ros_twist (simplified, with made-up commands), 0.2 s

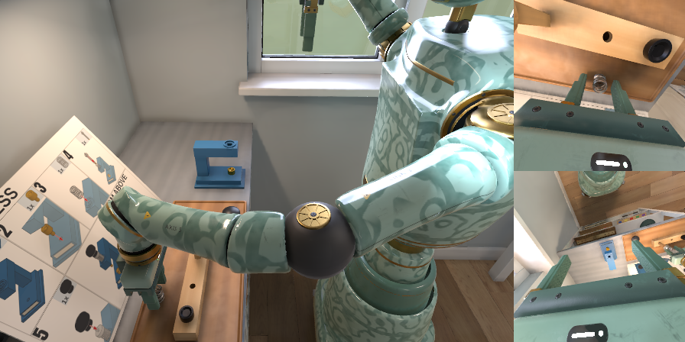R 341 -87 407, 0 0 -100, 0 100 0, 110. L 615 319 30, -1 1 -100, -8 100 1, 44. Base. Camera 397 641 589, 5 -79 -61, -100 -7 1

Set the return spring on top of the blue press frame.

right_twist: {linear: {x: 0.000, y: 0.000, z: 0.000}, angular: {x: 0.00, y: 0.00, z: 0.00}}
right_gripper: {position: 0.110}
left_twist: {linear: {x: -0.002, y: 0.000, z: -0.003}, angular: {x: 0.00, y: 0.00, z: 0.00}}
left_gripper: {position: 0.004}
cmd_vel: {linear: {x: 0.000, y: 0.000}, angular: {z: 0.00}}
